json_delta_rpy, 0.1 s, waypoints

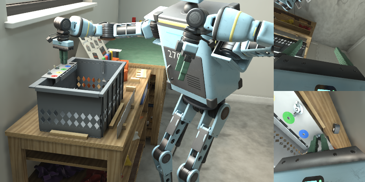R 509 -508 253, 0 0 -100, 41 -91 0, 12. L 367 249 383, 16 -13 -98, 62 78 0, 110. Base. Camera 1143 990 703, -57 -74 -36, -80 60 5

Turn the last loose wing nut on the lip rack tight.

{"right": {"position": {"x": 0.1, "y": 0.3, "z": 0.0}, "rotation": {"roll": 0.1, "pitch": 0.0, "yaw": -0.1}, "grip": 0.06}, "left": {"position": {"x": -0.3, "y": -0.1, "z": 0.0}, "rotation": {"roll": 0.1, "pitch": -0.1, "yaw": 0.3}}, "base": {"forward": -0.5, "left": -0.5, "turn_left": 0.0}}
